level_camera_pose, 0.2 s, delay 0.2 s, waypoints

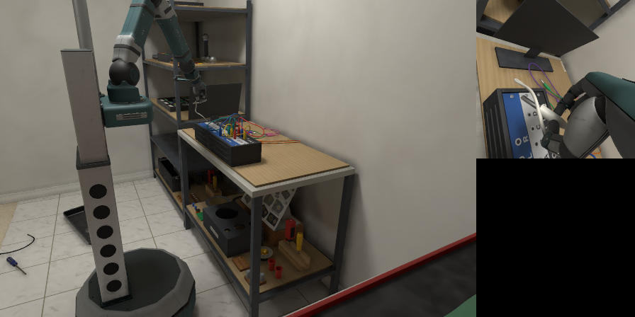R -197 311 1701, 10 100 -1, 41 -3 91, 1, tips 17 35 106, 18 59 107, 6 45 63. Base. Camera 1339, 0 35 94, 100 0 0
R451578675510600499541497591001t500500500i500500500m500500500 B500500500

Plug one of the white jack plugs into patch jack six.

R452577675510599499541497591000t501506497i501494497
